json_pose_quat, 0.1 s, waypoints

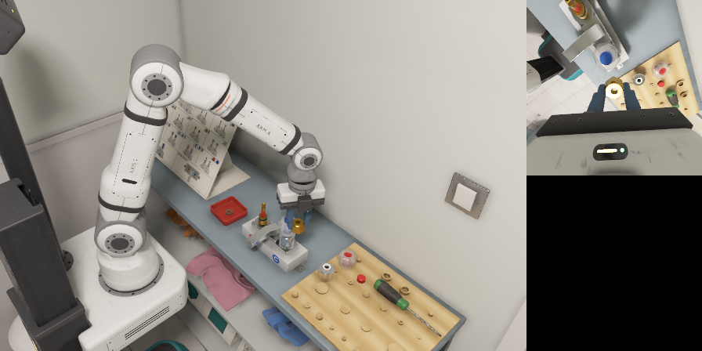R 424 -235 1032, -1 0 -100, 86 -51 -1, 31. Base. Camera -249 -807 1873, 54 57 -62, 74 -68 2
{"arm": {"position": [0.424, -0.235, 1.032], "rotation": [0.001, -0.868, -0.496, 0.003], "gripper": 0.031}, "base": [0.000, 0.000, 0.000]}

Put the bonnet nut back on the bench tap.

{"arm": {"position": [0.431, -0.156, 1.041], "rotation": [0.003, -0.839, -0.544, 0.002], "gripper": 0.000}}
